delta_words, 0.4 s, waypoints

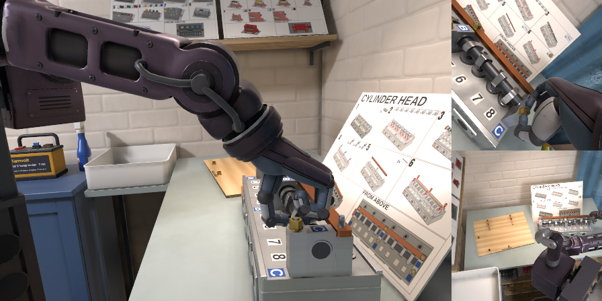R 74 164 319, -1 100 0, 99 1 17, 9, tips 15 25 90, 15 54 92, 5 38 58, -8 33 53, -18 33 48. Base. Camera 294, -1 21 98, 100 5 0

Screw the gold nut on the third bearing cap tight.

R right 0 close 6t490504500i508494499m500500499r500500500l500500500 B500500500
